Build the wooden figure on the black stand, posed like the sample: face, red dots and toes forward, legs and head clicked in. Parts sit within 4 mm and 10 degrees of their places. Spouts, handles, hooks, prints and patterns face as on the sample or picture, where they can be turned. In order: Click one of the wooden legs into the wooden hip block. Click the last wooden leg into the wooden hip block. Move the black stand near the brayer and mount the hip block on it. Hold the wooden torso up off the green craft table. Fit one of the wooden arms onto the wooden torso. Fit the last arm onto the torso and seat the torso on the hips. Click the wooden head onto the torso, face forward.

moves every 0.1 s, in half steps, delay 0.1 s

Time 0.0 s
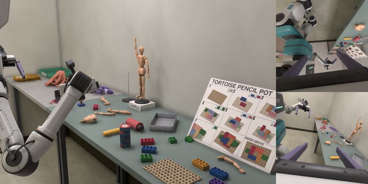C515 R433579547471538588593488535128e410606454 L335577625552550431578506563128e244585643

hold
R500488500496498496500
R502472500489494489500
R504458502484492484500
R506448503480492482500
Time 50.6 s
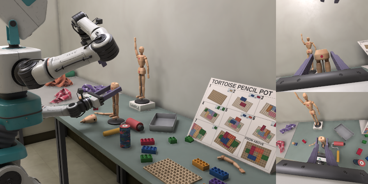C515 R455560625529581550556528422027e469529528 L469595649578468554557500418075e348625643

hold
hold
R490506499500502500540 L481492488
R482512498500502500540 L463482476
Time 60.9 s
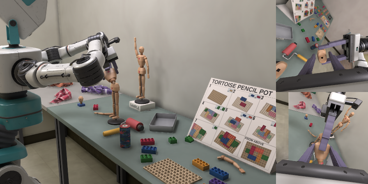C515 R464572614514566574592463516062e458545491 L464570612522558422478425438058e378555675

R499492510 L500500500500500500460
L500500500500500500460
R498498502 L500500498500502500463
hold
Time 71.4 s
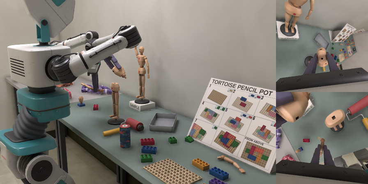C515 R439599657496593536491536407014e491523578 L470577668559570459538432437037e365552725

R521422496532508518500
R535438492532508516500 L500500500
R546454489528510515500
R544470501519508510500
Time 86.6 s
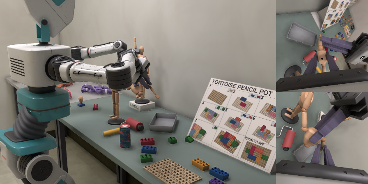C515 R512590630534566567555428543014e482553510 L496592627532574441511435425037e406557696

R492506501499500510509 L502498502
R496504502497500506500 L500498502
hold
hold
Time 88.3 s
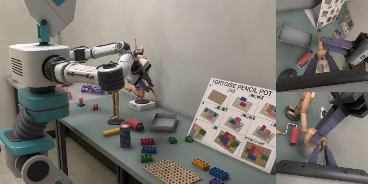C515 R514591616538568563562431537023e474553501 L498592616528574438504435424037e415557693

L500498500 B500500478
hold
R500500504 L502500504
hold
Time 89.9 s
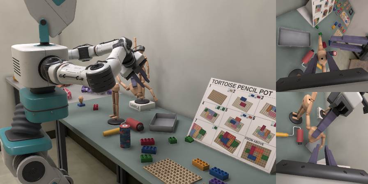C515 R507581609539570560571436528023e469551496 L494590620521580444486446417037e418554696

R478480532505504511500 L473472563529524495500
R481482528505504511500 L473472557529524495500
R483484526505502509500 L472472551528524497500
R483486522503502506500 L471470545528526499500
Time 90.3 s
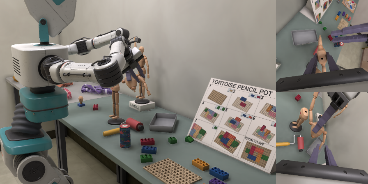C515 R502578615535571561577441524023e474548502 L489584632517589457470463412037e415544699

R486488519501502506500 L471468539528526501500
R488490515502502504500 L472470535526526501500
R493494509502500502500 L472470531526526503500
L471472525526526505500
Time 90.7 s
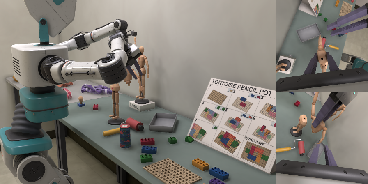C515 R499574620533571562580444521023e477546506 L482577643510596476450484415037e415536697

L470472519526526505500
L468474515523526507500e495454477
L467478510521528508500e489444475
L467480504521530510500e489444469
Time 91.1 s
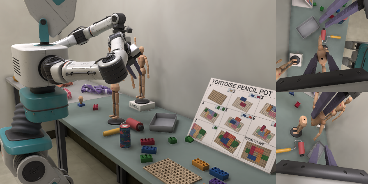C515 R498574621532571563581445521023e477546506 L476572647504600491436496423037e415528693

L466486498521530512500e490450467
L468494496517526512500e489456469
L478514496509516507500e490472485
L490532497504506502500e496494500
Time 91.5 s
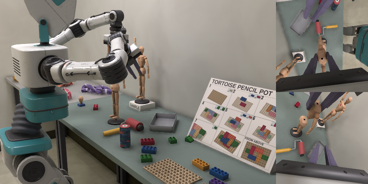C515 R498574621532571563580445521023e477546506 L468568648495600507421500439037e412517686

L496526500
hold
hold
hold
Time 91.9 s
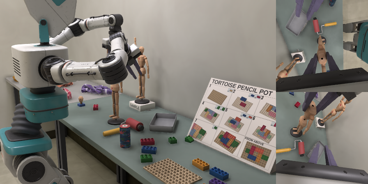C515 R498574621532571563580445521023e477546506 L466573647493599510418501443037e412516686

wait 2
L502498500
hold
L502500500500502500500
L500500500
hold
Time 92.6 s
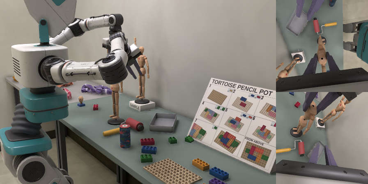C515 R498574621532571563580445521023e477546506 L467573648494599510417501444037e412516686

hold
L498504500500498500500
L498508500
L498508500
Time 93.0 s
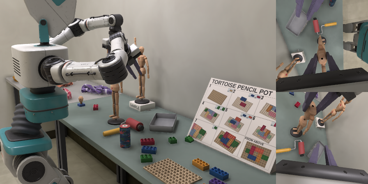C515 R498574621532571563580445521023e477546506 L466573647494599510418501443037e412516686

L498508500
L500508500
L500508500
L500506500500500502500
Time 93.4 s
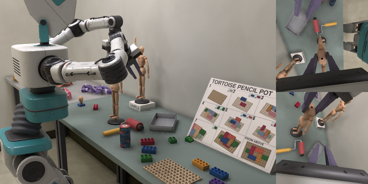C515 R498574621532571563580445521023e477546506 L466575647494599510418501443037e412517687

hold
hold
hold
L500508500
L500514500
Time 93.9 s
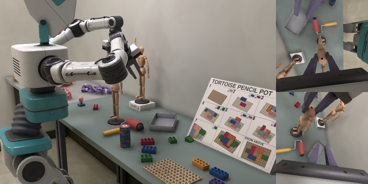C515 R498574621532571563580445521023e477546506 L466575647493599510418500443037e412517687

L500516500
L500516500
L500518500
L500516500
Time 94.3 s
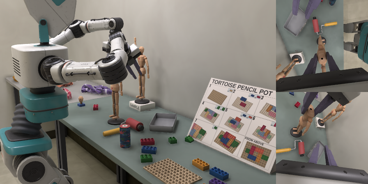C515 R498574621532571563580445521023e477546506 L466578647493599510418500443037e413518687

L500518500
hold
hold
L500510500498500500518
L500504500
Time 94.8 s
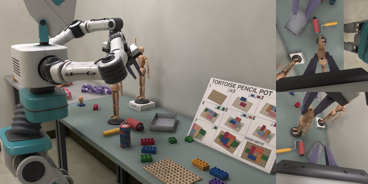C515 R498574621532571563580445521023e477546506 L466578647493599511418500443037e413519687

R502500500
hold
L500500500500500500500
hold
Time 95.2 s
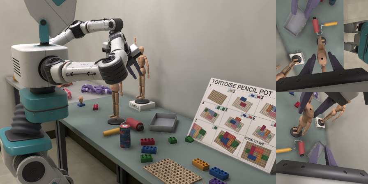C515 R498574621532571563580445521023e477547506 L466578647493599510418500443055e413519688

hold
hold
hold
hold
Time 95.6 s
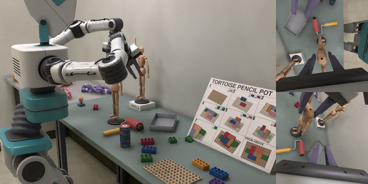C515 R498574621532571563580445521023e477546506 L466578647493599510418500443055e413519688

hold
hold
L502476498
L501452494e496476481
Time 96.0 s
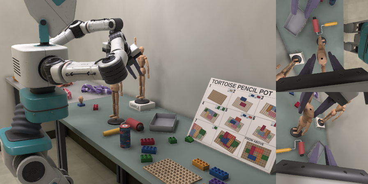C515 R498574621532571563580445521023e477546506 L466578647493599510418500443055e413519688

L489438487502504500500e488468481
L472438483502508498500e481464486
L441454485504516498500e459452507
L414480492504522498500e444454530
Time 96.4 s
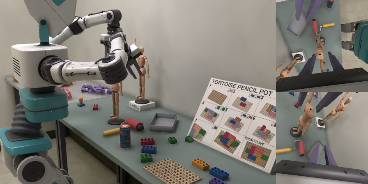C515 R498574621532571563581445521023e477546506 L463566645494599511416501445055e410512684

L404506511506522499500
L406524530506520499500
L416538547506518501500
L425546558506514503500e450516567
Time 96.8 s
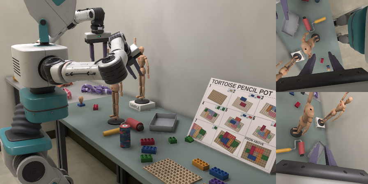C515 R498574621532571563581445521023e477546506 L444565647499599517409505460055e398506694

L434554565504512502500e448522567
L442556570504512502500e448530565
L449556573504510502500e449536561
L453558575506510503500e447540556
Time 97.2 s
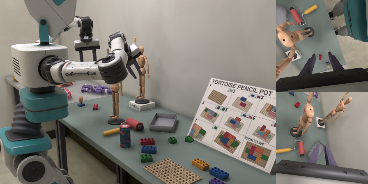C515 R498574621532571563580445521023e477546506 L429577661500598520405506470055e386511709

L457558576506508503500e446544552
L459558578506508505500e442548550
L463556580506508503500e437550545
L465556581506508503500e433552541
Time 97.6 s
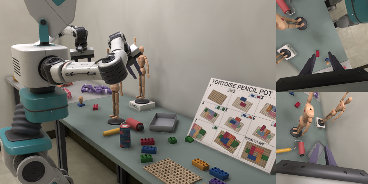C515 R498574621532571563581445521023e477546506 L419590678500597524403506477055e373521721

L466556583506506503500e430552534
L468556583506506503500e426552528
L470554585506508503500e425554520
L472552587506508503500e424550512
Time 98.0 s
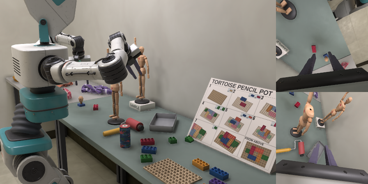C515 R498574621532571563580445521023e477546506 L412602696500596527402505482055e357533729

L474550588506506503500
L476546588507506505500
L478540584507506505500
L482534574508506503500
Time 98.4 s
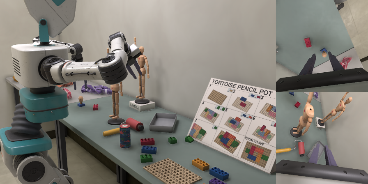C515 R498574621532571563580445521023e477546506 L406614715499595530401502488055e341543731

L488534553506504503500
L495534530
L499522512502502500500
hold
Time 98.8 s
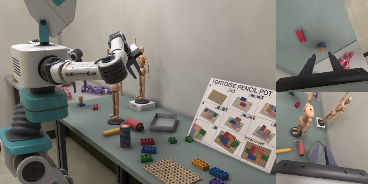C515 R498574621532571563580445521023e477546506 L403621726497594533400500491055e335549730

L500500500
hold
L502502500
L502516502
L500532504500498500500
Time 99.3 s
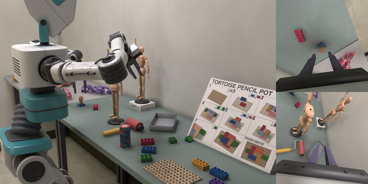C515 R498574621532571563580445521023e477546506 L403623727498594534400501492055e334549730

L497538506
L499538506
L499532506
L500528504500500498460
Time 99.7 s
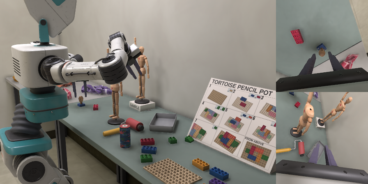C515 R498574621532571563580445521023e477546506 L403630729497594534400500491055e335551730

L500522502500500498460
L500514504500500500460
L500506502500500500460
hold
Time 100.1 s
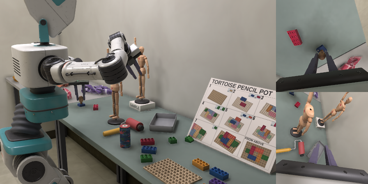C515 R498574621532571563580445521023e477546506 L403635729498594534400501491031e335552730

hold
hold
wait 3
R491500507505494511539 L500500500
R482500514508488519500 L500494500
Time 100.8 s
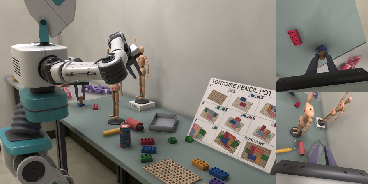C515 R498574621531571563581445522023e477546506 L403635729498594534400501491030e335552730

R478500516510486521500 L500486500
R476498515510486521500 L500480500
R478498516510486521500 L500478500
R478500516510486521500 L504476496
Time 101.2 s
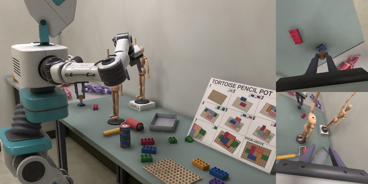C515 R493574624513570570586457527062e477548505 L402632729498594534400501491030e335552730

R478498514510486521500e500502500 L523468476500502498500
R478498514510486521500 L544460453502504496500
R478496514510486519500 L554456436502504496500
R478498514510486519500 L554452430502504496500e580464505
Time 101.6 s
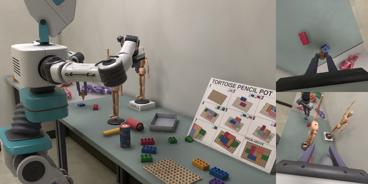C515 R488574627494565576589470534062e477549505 L409624722501594535400503493030e340549731

R478496514510486521500 L549448427502506496500e581458497
R479496512510486521500 L545444425502508496500e580458491
R479496512510486521500 L541440424500508496500e574460486
R477496511510486521500 L535438425500508496500e571454478
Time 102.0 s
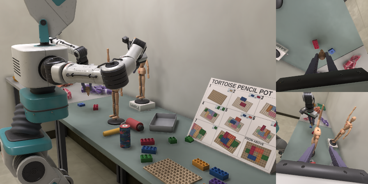C515 R484573630476557579589481541062e479552507 L420612706505593537400506498030e358540731

R479496512510486521500 L530436427502508498500
R479496512510486521500 L528432429502508498500
R479496512510486521500 L528432429500508498500
R478496514510486521500 L526430428500510500500
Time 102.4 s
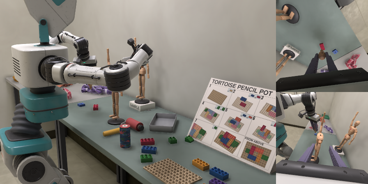C515 R479572632461547579587491549062e481555510 L426599692509592538400508503030e374529725

R478498516510488519500 L526428428500512500500e546442453
R475502523508490515500 L526428430500512500500e531426443
R470510535503494508500 L528430433500512500500e527432441
R465518546 L530430433500512500500e529446441
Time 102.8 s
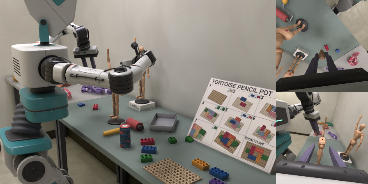C515 R473572637446535577582500557062e484558515 L432581674513592538401508513030e384516714

R467522547500500500500 L536430434500514502500e521444436
R471518539 L542430434500516504500e520450434
R478514532 L551434439500518504500e525464436
R483512524500502500460 L561440444498518504500e524466434
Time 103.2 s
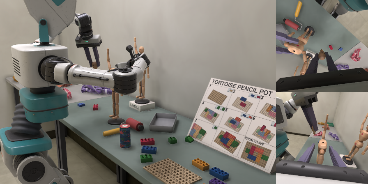C515 R467576646446534577582500558062e487560521 L439567661514592537403506522030e390504700

R490506513500500500460 L572450452498518504500e529478437
R498502504500500500460 L583462459498520504500e543498442
L586478471498518504500e546512453
R500500500500500500460 L576492484498514504500e542516463
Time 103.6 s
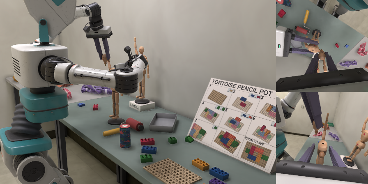C515 R465577649446534577582500557050e488561524 L457556649515593533407502537030e397500686

R500500500500500500461 L553512494500510502500
L530526497500506500500
L514520500
L504508502
